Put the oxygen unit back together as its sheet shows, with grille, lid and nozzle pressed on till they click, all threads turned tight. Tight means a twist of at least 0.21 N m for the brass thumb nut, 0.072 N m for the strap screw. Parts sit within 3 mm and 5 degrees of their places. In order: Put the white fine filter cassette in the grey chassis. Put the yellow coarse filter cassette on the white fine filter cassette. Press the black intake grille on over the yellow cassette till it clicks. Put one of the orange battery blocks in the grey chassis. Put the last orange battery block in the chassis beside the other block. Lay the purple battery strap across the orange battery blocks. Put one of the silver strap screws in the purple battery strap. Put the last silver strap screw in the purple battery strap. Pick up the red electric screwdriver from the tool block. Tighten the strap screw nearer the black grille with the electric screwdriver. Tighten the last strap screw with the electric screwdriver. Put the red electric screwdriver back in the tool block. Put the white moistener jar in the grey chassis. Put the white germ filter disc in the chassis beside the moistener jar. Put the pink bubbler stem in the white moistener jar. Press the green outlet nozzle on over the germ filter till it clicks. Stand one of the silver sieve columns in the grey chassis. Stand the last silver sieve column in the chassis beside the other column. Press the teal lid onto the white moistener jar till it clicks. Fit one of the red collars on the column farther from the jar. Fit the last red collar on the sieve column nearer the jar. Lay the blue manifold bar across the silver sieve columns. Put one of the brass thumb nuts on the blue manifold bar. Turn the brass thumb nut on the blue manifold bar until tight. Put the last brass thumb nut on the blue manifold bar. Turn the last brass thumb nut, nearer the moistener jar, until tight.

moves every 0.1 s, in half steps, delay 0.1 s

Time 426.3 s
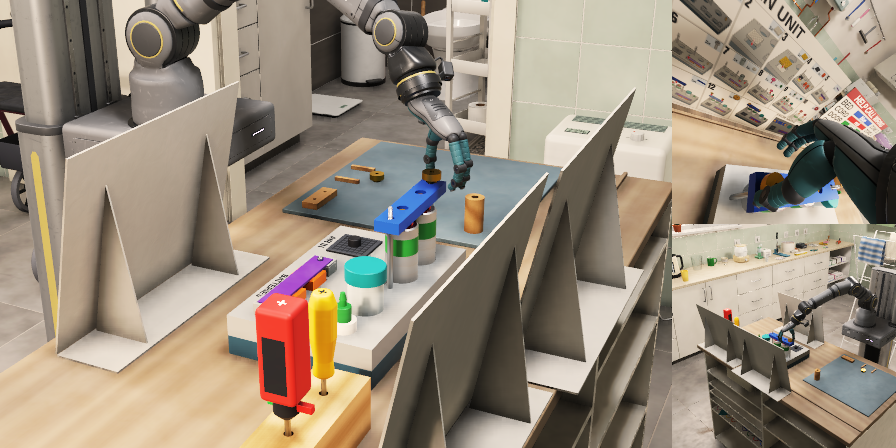C523 R539627592500600500550500414054t515500604i520567605m505567605e470559667

R503500475t501514500
R493498474t498514500
R485498477t496512500
R479498483
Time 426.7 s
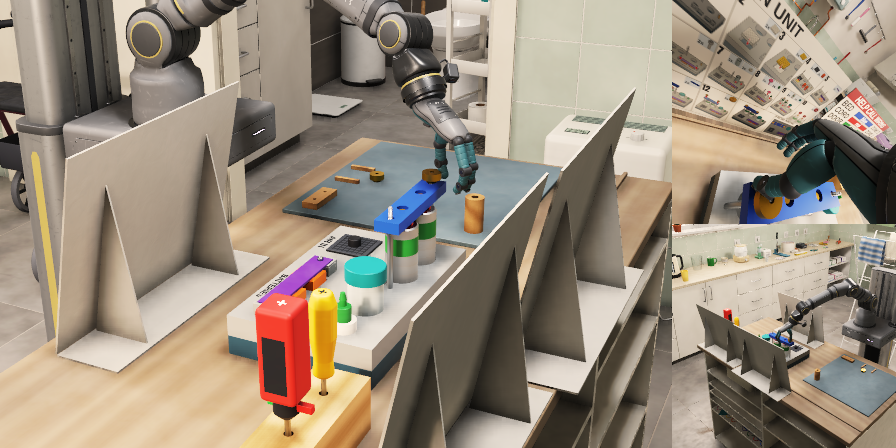C523 R540627590500600501550500413043t523511604i520567605m505567605e471561665

R472500489t492505500
R473500498t491500500
R474500507t489495500
R481502516t488491500
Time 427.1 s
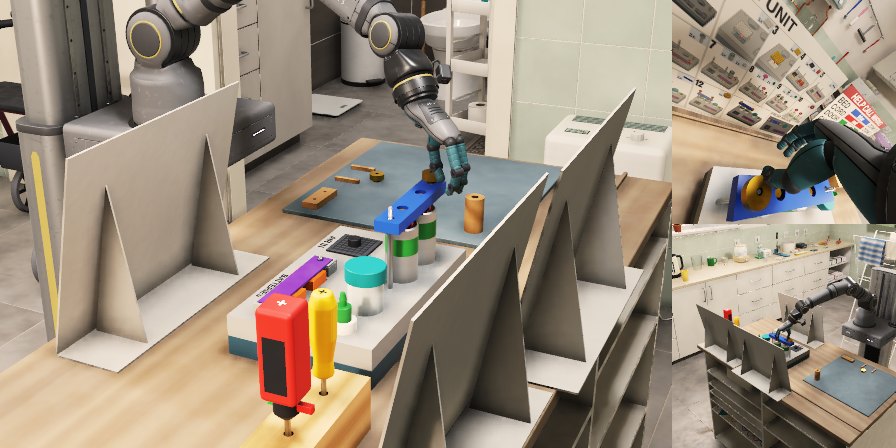C523 R537627588500600500550500413030t518525603i520567605m505567605e470560664

R487502523t489487501
R497502525t493484501
R505500526t499484501
R514500520t503487501
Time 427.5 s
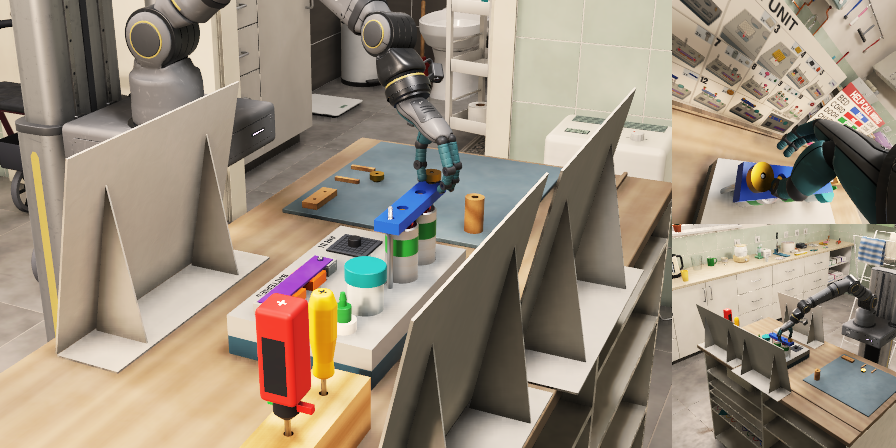C523 R535627590500600500550500413038t504516603i520567605m505567605e468557666

R520500516t506491501
R522500509t508495501
R523500500t510499501
R523500492t511503501
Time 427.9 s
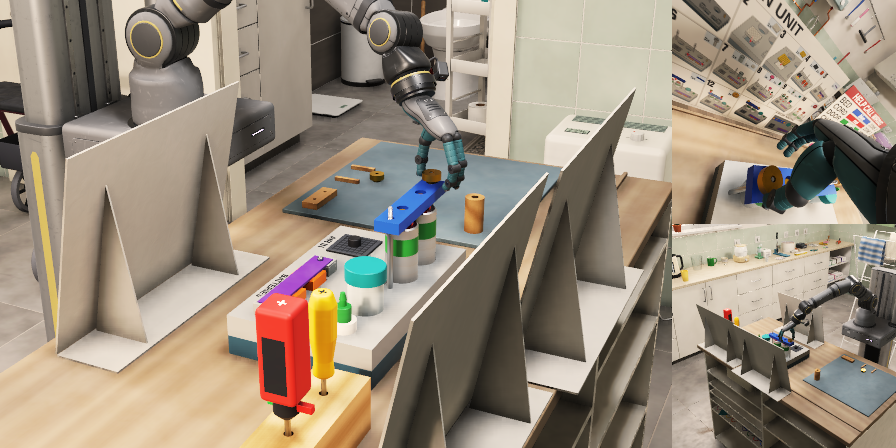C523 R537627593500600500550500414052t505503603i520567605m505567605e469557668

R519500484t511507501
R512500479t508511501
R503500475t503514500
R492500476t499515500
